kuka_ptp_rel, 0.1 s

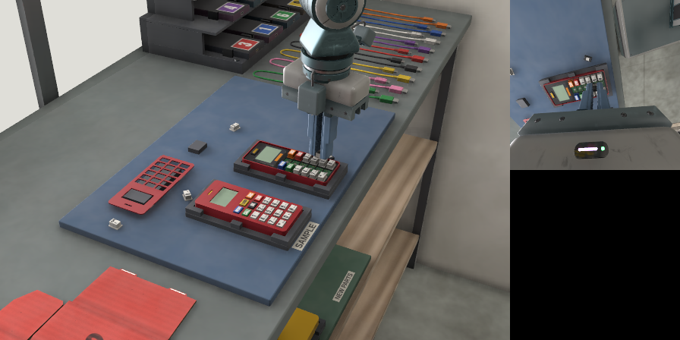R joints 25 33 42 115 -32 45 -40, 506 67 64, 0 0 -100, -97 24 0, 7. Torso joints 483. Camera 302 816 556, 31 -76 -57, -92 -38 0

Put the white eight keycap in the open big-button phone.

PTP_REL {A1 -0.44, A2 0.49, A3 -0.07, A4 -0.01, A5 -0.87, A6 -0.16, A7 -1.09}
GRIP(4.4)
